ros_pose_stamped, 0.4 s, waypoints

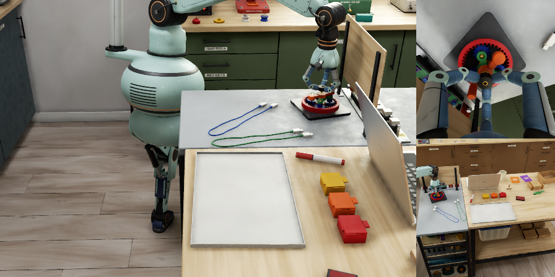R -195 -661 949, 1 0 -100, 53 85 1, 22, tips 0 -20 131, 15 11 132, -15 11 132. Base. Camera -1771 -955 1621, 80 36 -48, 41 -91 0
pose: {position: {x: -0.1952, y: -0.6613, z: 0.9493}, orientation: {x: 0.275, y: 0.961, z: 0.004, w: 0.004}}
gripper: {position: 0.0217}
thumb: {thumb_x: 0.0000, thumb_y: -0.0198, thumb_z: 0.1312}
index: {index_x: 0.0152, index_y: 0.0106, index_z: 0.1320}
middle: {middle_x: -0.0147, middle_y: 0.0106, middle_z: 0.1318}
base: {forward: 0.0000, left: 0.0000, turn_left: 0.000}

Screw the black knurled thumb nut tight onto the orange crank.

pose: {position: {x: -0.1955, y: -0.6612, z: 0.9420}, orientation: {x: 0.275, y: 0.961, z: 0.004, w: 0.004}}
gripper: {position: 0.0070}
thumb: {thumb_x: 0.0000, thumb_y: -0.0137, thumb_z: 0.1278}
index: {index_x: 0.0078, index_y: 0.0052, index_z: 0.1270}
middle: {middle_x: -0.0073, middle_y: 0.0065, middle_z: 0.1275}
base: {forward: -0.0001, left: 0.0000, turn_left: 0.000}
